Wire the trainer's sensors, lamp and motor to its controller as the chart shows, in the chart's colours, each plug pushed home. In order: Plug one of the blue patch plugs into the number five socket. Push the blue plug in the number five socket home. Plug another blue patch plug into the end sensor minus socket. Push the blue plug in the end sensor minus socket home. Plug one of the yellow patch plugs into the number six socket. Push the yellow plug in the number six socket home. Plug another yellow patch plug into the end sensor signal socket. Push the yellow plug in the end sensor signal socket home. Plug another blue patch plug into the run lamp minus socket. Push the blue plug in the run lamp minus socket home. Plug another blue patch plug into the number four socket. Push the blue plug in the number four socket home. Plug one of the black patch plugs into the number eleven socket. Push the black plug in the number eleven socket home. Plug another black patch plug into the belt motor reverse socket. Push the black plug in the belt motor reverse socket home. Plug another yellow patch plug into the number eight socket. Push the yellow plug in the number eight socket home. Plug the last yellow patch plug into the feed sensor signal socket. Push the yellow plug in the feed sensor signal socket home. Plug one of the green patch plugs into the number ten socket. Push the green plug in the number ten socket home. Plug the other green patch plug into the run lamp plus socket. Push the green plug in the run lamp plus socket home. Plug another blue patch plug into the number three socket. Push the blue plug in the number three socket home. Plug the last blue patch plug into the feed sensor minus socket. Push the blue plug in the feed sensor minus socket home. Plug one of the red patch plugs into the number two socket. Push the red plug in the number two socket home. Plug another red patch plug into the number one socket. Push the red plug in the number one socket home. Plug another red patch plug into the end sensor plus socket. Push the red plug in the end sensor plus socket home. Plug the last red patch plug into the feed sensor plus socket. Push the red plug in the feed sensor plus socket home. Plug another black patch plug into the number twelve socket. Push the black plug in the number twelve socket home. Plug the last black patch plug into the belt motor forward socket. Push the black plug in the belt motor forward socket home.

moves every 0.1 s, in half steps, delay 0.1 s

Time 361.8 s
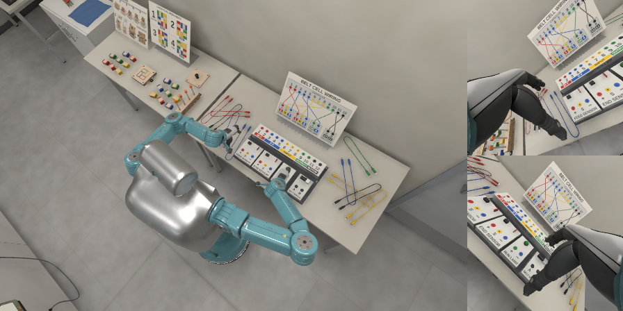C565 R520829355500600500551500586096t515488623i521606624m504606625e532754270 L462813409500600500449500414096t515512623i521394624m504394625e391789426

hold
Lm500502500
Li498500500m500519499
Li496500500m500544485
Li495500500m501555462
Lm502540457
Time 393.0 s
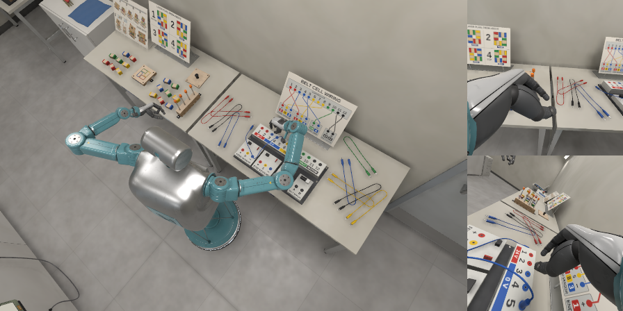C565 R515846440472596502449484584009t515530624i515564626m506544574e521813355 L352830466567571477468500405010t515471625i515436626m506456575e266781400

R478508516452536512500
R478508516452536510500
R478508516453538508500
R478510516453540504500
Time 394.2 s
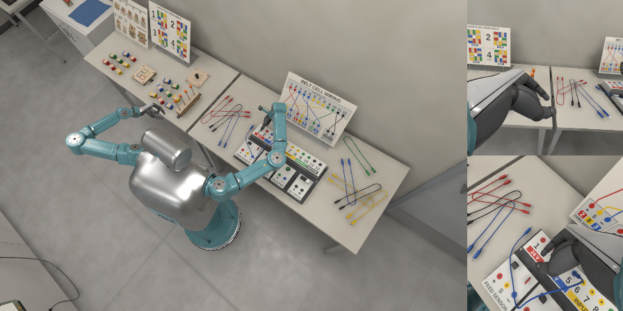C565 R499852447446573459534564569009t515530624i515564626m506544574e513805378 L352830466567571477468500405010t515471625i515436626m506456575e266782400

R475514511475550475500
R473516511479550471500
R472516513484550468500
R470516513488550466500
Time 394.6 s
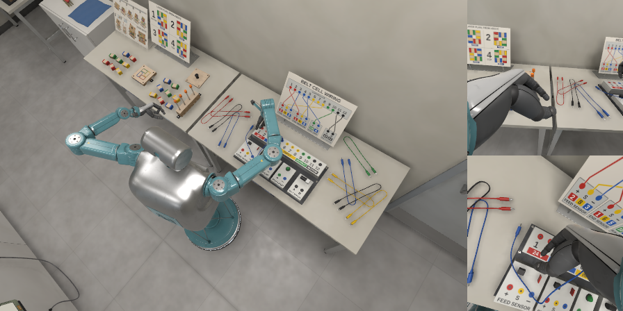C565 R494855449446576465563565543009t515530624i515564626m506544574e510804382 L352830466567571477468500405010t515471625i515436626m506456575e266782400

R471518511492548465500
R471518511496548463500
R468518512503548462500
R466520512509546461500e470500531
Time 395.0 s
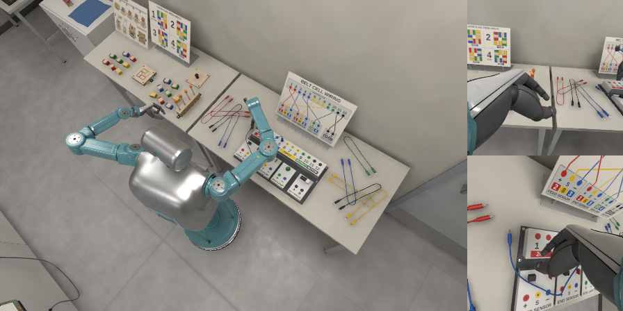C565 R488860452459589480590544509009t515530624i515564626m506544574e504804390 L352830466567571477468500405010t515471625i515436626m506456575e266782400

R468522512513544461500
R470522513519544462500
R471524511525542463500
R473524509529538463500
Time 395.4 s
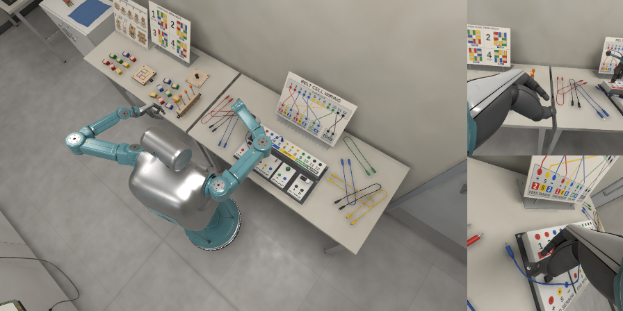C565 R483864455479598498597521485009t515530624i515564626m506544574e499806394 L352830466567571477468500405010t515471625i515436626m506456575e266781401

R477522507528534467500
R483520506527528473500
R489516505523522479500
R494512503518516484500
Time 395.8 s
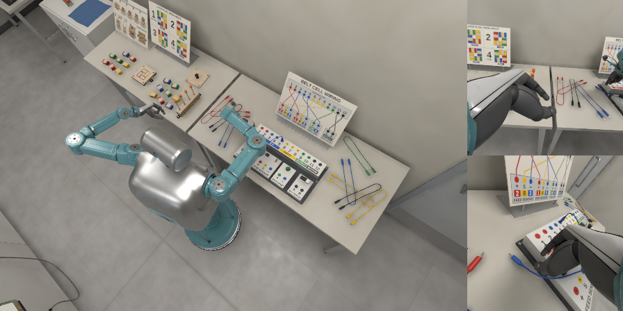C565 R479868458504598520593504463009t515530624i515564626m506544574e492810398 L352830466567571477468500405010t515471625i515436626m506456575e266781401

hold
R498502500
R500500500500500500500
hold
hold
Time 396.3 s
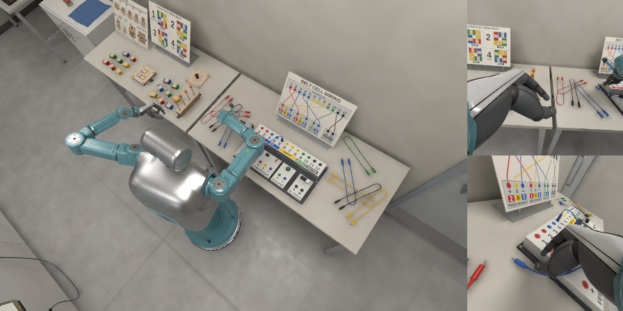C565 R478870459513595528590500457009t515530624i515564626m506544574e490813399 L352830466567571477468500405010t515471625i515436626m506456575e266781401

R508508515500502500500e491496509
R516518532500504498500e478500516
R520534539500504498500e470510519
R516548534500504500500
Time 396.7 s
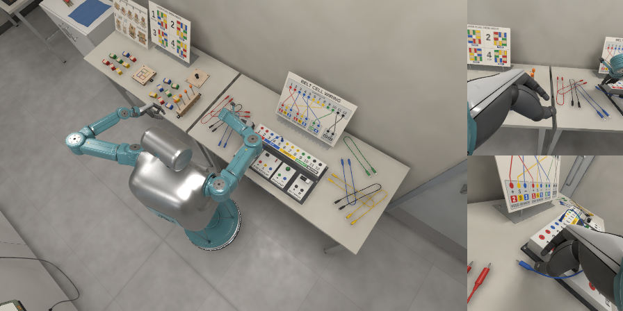C565 R481874464514595527589499455009t515530624i515564626m506544574e486813402 L352830466567571477468500405010t515471625i515436626m506456575e266781400

R511558524
R507560513
R502548504
R504536500
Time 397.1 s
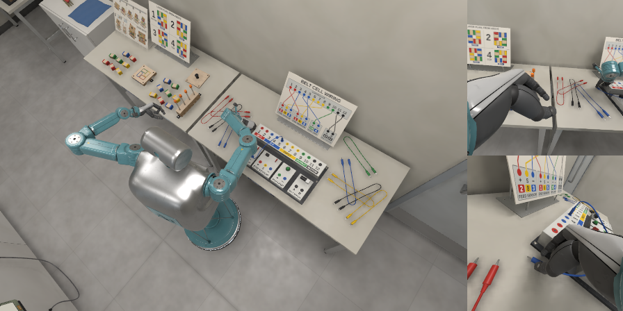C565 R482885468514595527589500454008t515530624i515564626m507543574e480819403 L351830466567571477468500405010t515471625i515436626m506456575e266782400

R502520498
hold
Rm499501501
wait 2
Rt500504500i501495500
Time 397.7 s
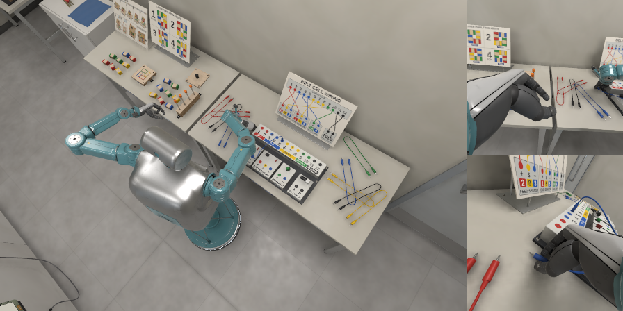C565 R482887468514595527589500454008t516530624i515564626m506543574e479820403 L351830466567571477468500405010t515471625i515436626m506456575e266782400

hold
Rt499505500i500494500
Rt499506500i500494500
Ri500494500m501500500
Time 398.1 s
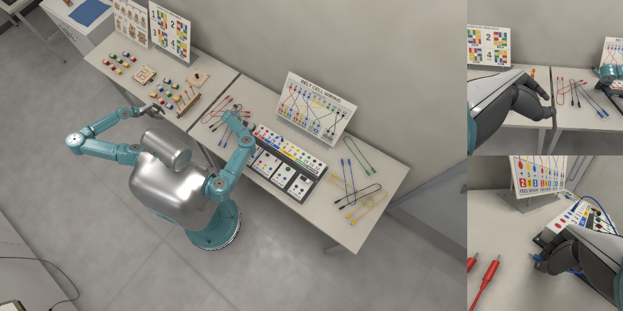C565 R482887468514595528589500454004t516532625i516558626m506544575e480820403 L351830466567571477468500405010t515471625i515436626m506456575e266782400

R506506497i500498499
Rt500507498i501495498m500500499
Rt501511497i502492497m500500497
Rt501514495i502489496
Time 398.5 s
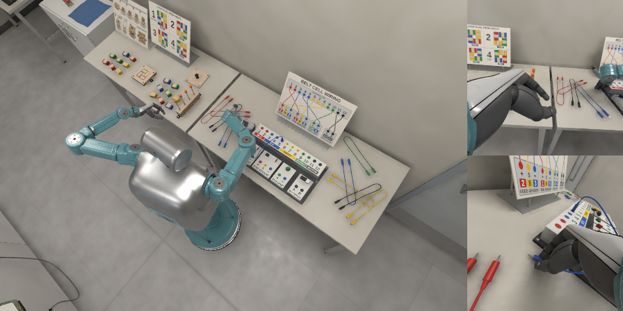C565 R482887468514595528589500454002t515532625i516556626m506543574e480820403 L351830466567571477468500405010t515471625i515436626m506456575e266782400

Rm500500497
Ri502489496m500500497
Rt501513496m500500497
Ri501489496m500500497
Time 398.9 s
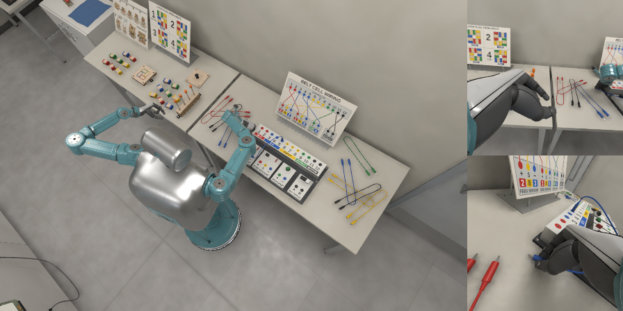C565 R482887468514595528589500454001t516533625i517555626m506543569e480820403 L352830466567571477468500405010t515471625i515436626m506456575e266782400

hold
Rm500500497
hold
R498494500500502498500t501512497i502490497m500500497
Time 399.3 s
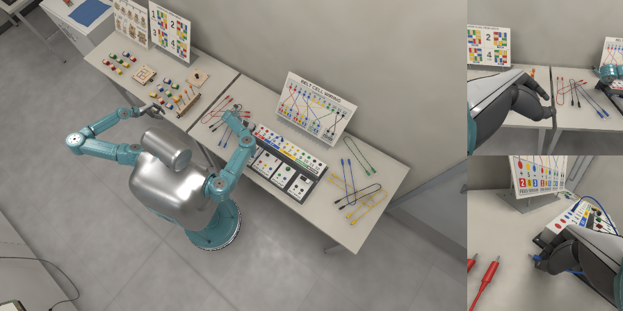C565 R482887468514595528589500454001t516533625i516555625m506544566e480820403 L352830466567571477468500405010t515471625i515436626m506456575e266782400

R489480505
R464482516500506498500t501509498i501492498m500501498
R436498527502510496500t500505499i500495499m500501500
R435514524500510498500i501494498m500500502
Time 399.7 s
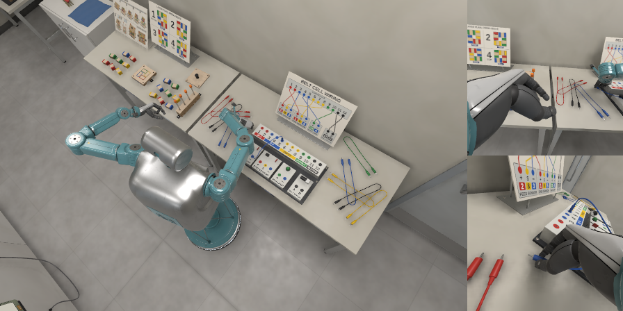C565 R478884469516595527587499451001t515534625i516557626m506544564e477819405 L352830466567571477468500405010t515471625i515436626m506456575e266782400

R456516517498504502500t501506498i501493497
R481514506i501494498m500500502
R494506501m500500502
Rt501505499i501493498
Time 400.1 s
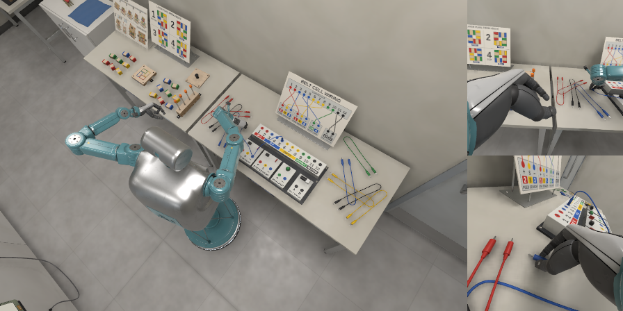C565 R470887472517595526586499449001t516534624i516557626m506544566e463821408 L352830466567571477468500405010t515471625i515436626m506456575e266782400

Rt500506499
Ri501491497
Rt501507498m500500499
Rt501508498i502490497m500500498
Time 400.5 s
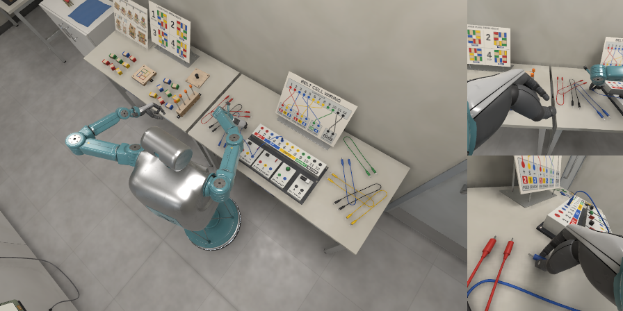C565 R469887472517595526586499449001t516535625i516557626m506544567e463821408 L352830466567571477468500405010t515471625i515436626m506456575e266782400

Rt500505499i501493498
R502504498t500501500i500498500m500500501
Rt500499500i500501500
R502502496t500498500i500501500
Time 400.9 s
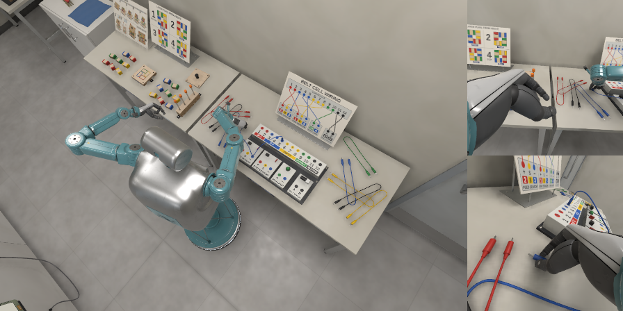C565 R469887472517595527586499449002t516534625i516558627m506544567e463821408 L352830466567571477468500405010t515471625i515436626m506456575e266782400

R499496494t500498500i500502500
R493484487500500498500t500497500i500503500
R490472483500500498500t500494500i499508499m500500502
R488462478t499495500i499506499
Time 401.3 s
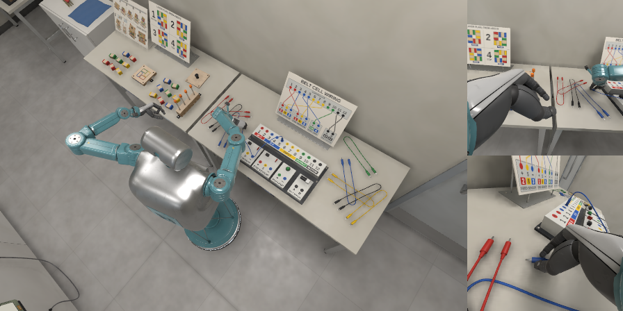C565 R469885471517595527586499449006t516531625i516560626m506544568e466821408 L352830466567571477468500405010t515471625i515436626m506456575e266782400

R488464478t499498499m500501503
R493478487i500501500m500500502
Rt500501500m500500502
Rm500500502
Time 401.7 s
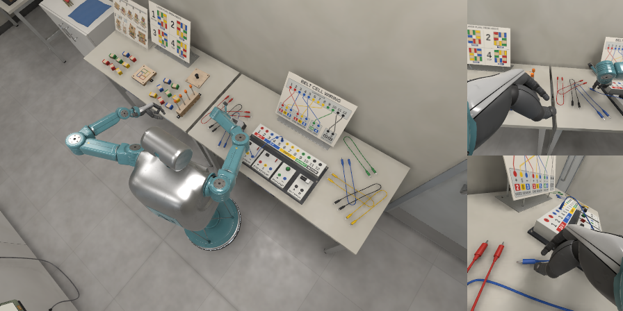C565 R467879467517595527586499449012t515528624i515566626m507544571e471819407 L352830466567571477468500405010t515471625i515436626m506456575e266782400

Ri500499500m500500502
hold
Rm500500502
hold
Rt500498500i500503500
Rt500488502i499515502
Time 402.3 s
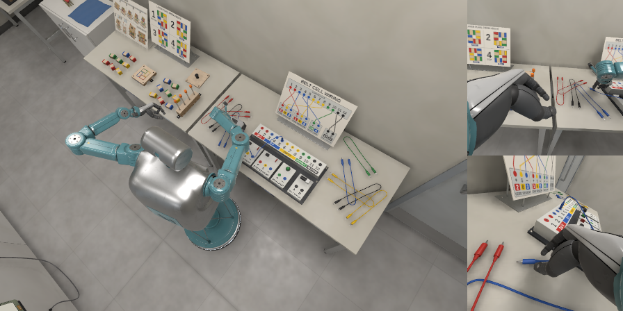C565 R467879467517595526586499449011t515528625i515565626m507544574e471819407 L352830466567571477468500405010t515471625i515436626m506456575e266782400

Rt500473501i499528501m500499500
Rt500466499i500533498
Rt500471497i501525496
hold
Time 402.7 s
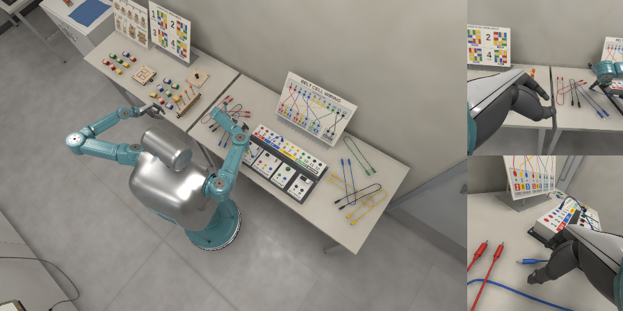C565 R467879467517595526586499449062t515495625i515600625m507543574e471819407 L352830466567571477468500405010t515471625i515436626m506456575e266782400

hold
hold
Ri500501500
R500502498502498500500t500509501i500489501
R502508496506490501500t500515501i500483499
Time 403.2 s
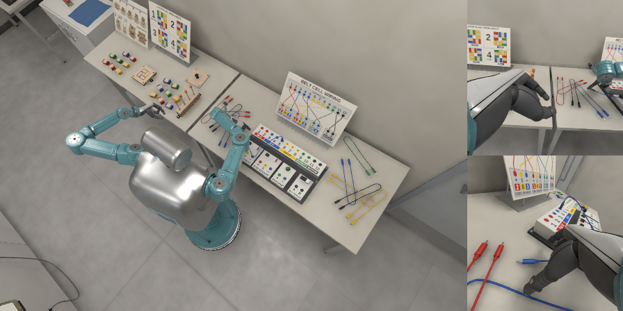C565 R467879467517595527586499449071t515488623i515605624m507543574e471819407 L352830466567571477468500405010t515471625i515436626m506456575e266782400

R507518495512482499500t500515499i500485497
R509530495521476496500t500512493i500488488
R509536493527470497500t500511486i500488484
R507532491529466497500t501510485i501490488e558530457
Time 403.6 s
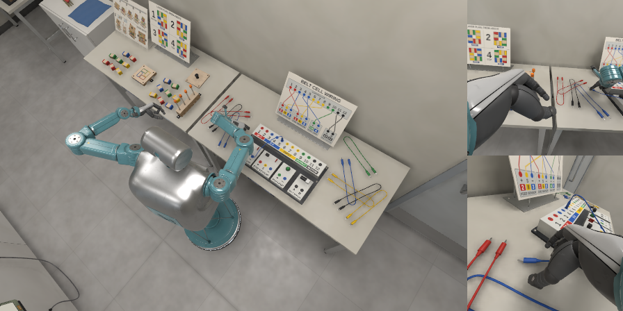C565 R468882467515592537591502459044t515506622i515585620m507543574e478821404 L352830466567571477468500405010t515471625i515436626m506456575e266782400

R507520491533466496500t501509489i501490494e555538448
R507510491533468494500t501512495i501491499e551544442
R509506493533470492500t501510498i502490500e543542443
R509506493529474491500t501511499i501495500e534536448
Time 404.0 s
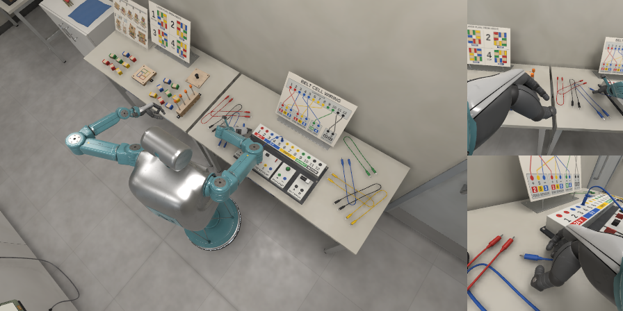C565 R469886466504579561599505486020t517521607i517570608m507543574e492831391 L352830466567571477468500405010t515471625i515436626m506456575e266782400

R507506495525480491500t500504500i500499500e523528456
R502506498519486492500t499499499i500496498m500500499
R500506500511490495500t500495500i500498500m499500500e504516480
R500504500504496497500t501502500
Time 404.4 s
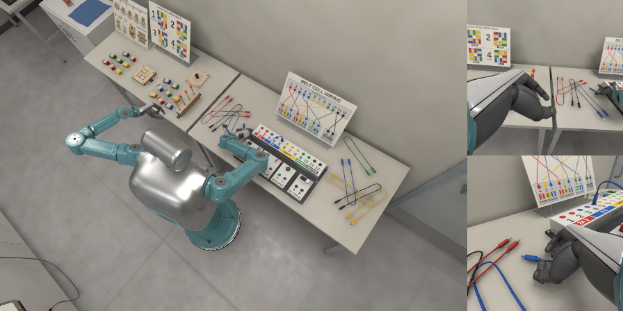C565 R470887465499568573600501500013t517526606i518564607m507543573e495835384 L352830466567571477468500405010t515471625i515436626m506456575e266781400

Rm500500501
hold
Rt500503498i501495498m500500499
Rt500501500i500499500m500501500
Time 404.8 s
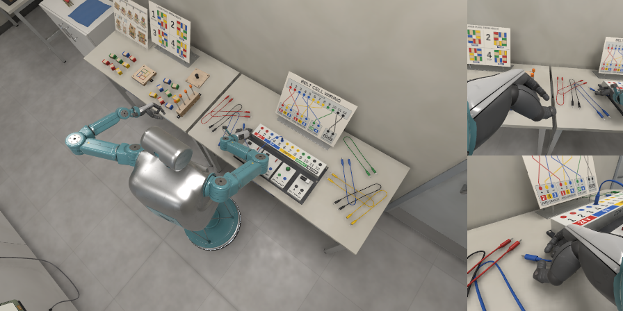C565 R470888465499567574600500501010t518529607i518564608m506543574e495836383 L352830466567571477468500405010t515471625i515436626m506456575e266781400

Ri500501500
R500502502m500500501
R501504522500496500500e492512499
R503510543502494502500e482522500
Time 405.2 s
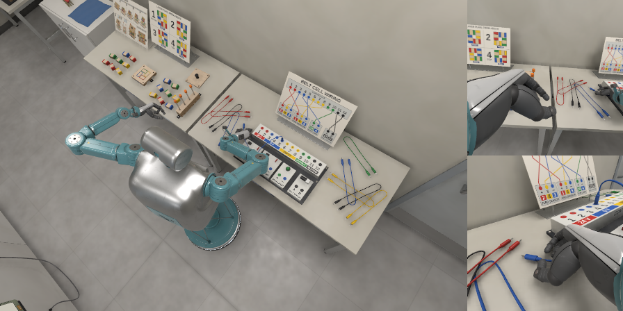C565 R470888466499567574600500501009t518530607i518564607m506544574e494837384 L352830466567571477468500405010t515471625i515436626m506456575e266781400

R503514541e478524501
R501516526500498500500e480520500
R501514512e486516498
R502512504e491514495
